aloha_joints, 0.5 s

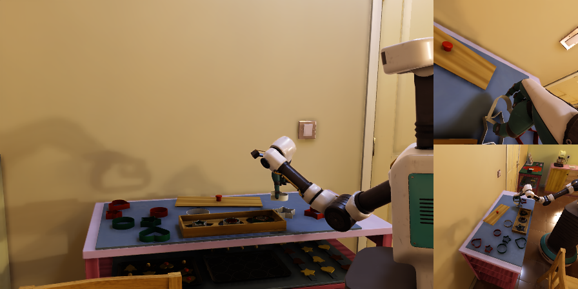R joints 49 25 80 -12 -102 49, 560 -503 91, 1 -1 -100, 37 -93 1, 42, tips 15 6 125, 15 84 125, 6 44 67, -10 41 59, -21 40 54. Torso joints 270. Base. Camera 12 989 532, 47 -87 -16, -88 -48 0
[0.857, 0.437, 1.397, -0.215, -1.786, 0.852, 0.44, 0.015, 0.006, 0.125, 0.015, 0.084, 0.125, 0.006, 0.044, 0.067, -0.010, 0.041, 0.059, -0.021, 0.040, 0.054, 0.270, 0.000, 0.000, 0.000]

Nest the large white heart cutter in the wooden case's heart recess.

[0.724, 0.408, 1.733, 0.084, -1.779, 0.459, 0.29, 0.015, 0.012, 0.125, 0.016, 0.079, 0.125, 0.006, 0.044, 0.067, -0.010, 0.042, 0.059, -0.021, 0.040, 0.054, 0.270, 0.000, 0.000, 0.000]
